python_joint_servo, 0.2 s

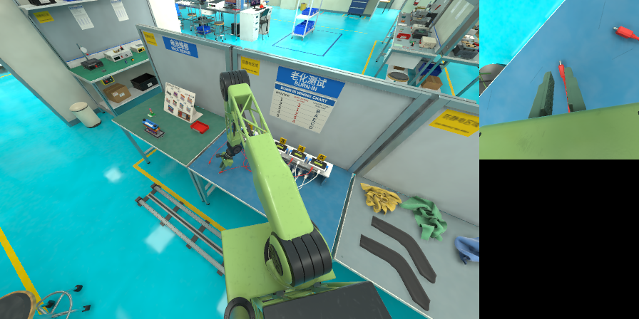R joints -7 72 107 -100 -30 1, 743 203 49, -14 48 -87, 96 28 0, 21. Torso joints 973. Base. Head -10 52. Camera 14 182 1088, 61 -11 -79, -17 -99 0
arm.servo_j([-0.121, 1.264, 1.870, -1.744, -0.527, 0.014])
arm.gripper.move(0.021)
torso.move(0.973)
base.move(0.000, 0.000, 0.000)
head.move(-0.173, 0.907)

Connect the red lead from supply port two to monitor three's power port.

arm.servo_j([-0.125, 1.273, 1.862, -1.736, -0.526, 0.010])
